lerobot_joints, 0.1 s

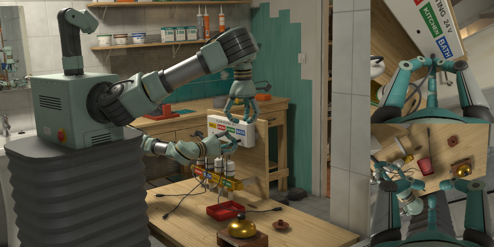R joints 128 48 -126 100 -96 97 -14, 482 -308 351, 0 1 -100, -89 -45 0, 32, tips 0 -25 133, 21 12 132, -21 12 133. L joints 52 -5 -88 85 -8 -95 -63, 593 -158 233, 99 -15 -2, 2 -1 100, 1, tips 0 9 144, 8 -4 144, -7 -4 144. Torso joints 448. Base. Camera -637 -1254 662, 65 73 -20, 74 -67 -6
{"right_j1.pos": 128.1, "right_j2.pos": 48.3, "right_j3.pos": -125.7, "right_j4.pos": 100.4, "right_j5.pos": -96.1, "right_j6.pos": 96.7, "right_j7.pos": -13.9, "right_grip.pos": 23, "right_thumb_x.pos": 0.0, "right_thumb_y.pos": -24.5, "right_thumb_z.pos": 132.8, "right_index_x.pos": 20.8, "right_index_y.pos": 12.0, "right_index_z.pos": 132.5, "right_middle_x.pos": -20.6, "right_middle_y.pos": 12.0, "right_middle_z.pos": 132.7, "left_j1.pos": 52.0, "left_j2.pos": -4.7, "left_j3.pos": -87.9, "left_j4.pos": 84.8, "left_j5.pos": -7.8, "left_j6.pos": -95.5, "left_j7.pos": -62.9, "left_grip.pos": 1, "left_thumb_x.pos": 0.0, "left_thumb_y.pos": 8.9, "left_thumb_z.pos": 143.6, "left_index_x.pos": 7.6, "left_index_y.pos": -4.4, "left_index_z.pos": 143.6, "left_middle_x.pos": -6.9, "left_middle_y.pos": -4.1, "left_middle_z.pos": 143.6, "t1.pos": 448.2, "forward.pos": 0.0, "left.pos": 0.0, "turn_left.pos": 0.0}

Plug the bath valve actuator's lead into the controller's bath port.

{"right_j1.pos": 128.0, "right_j2.pos": 48.2, "right_j3.pos": -125.7, "right_j4.pos": 100.1, "right_j5.pos": -96.1, "right_j6.pos": 96.7, "right_j7.pos": -14.1, "right_grip.pos": 23, "right_thumb_x.pos": 0.0, "right_thumb_y.pos": -24.7, "right_thumb_z.pos": 132.9, "right_index_x.pos": 20.5, "right_index_y.pos": 12.6, "right_index_z.pos": 132.3, "right_middle_x.pos": -20.8, "right_middle_y.pos": 11.9, "right_middle_z.pos": 132.6, "left_j1.pos": 52.9, "left_j2.pos": -5.1, "left_j3.pos": -87.9, "left_j4.pos": 83.0, "left_j5.pos": -7.9, "left_j6.pos": -94.0, "left_j7.pos": -62.6, "left_grip.pos": 5, "left_thumb_x.pos": 0.0, "left_thumb_y.pos": -5.6, "left_thumb_z.pos": 134.9, "left_index_x.pos": -12.2, "left_index_y.pos": 7.6, "left_index_z.pos": 128.5, "left_middle_x.pos": 13.2, "left_middle_y.pos": 7.8, "left_middle_z.pos": 128.4, "t1.pos": 448.2, "forward.pos": 0.0, "left.pos": 0.0, "turn_left.pos": 0.0}
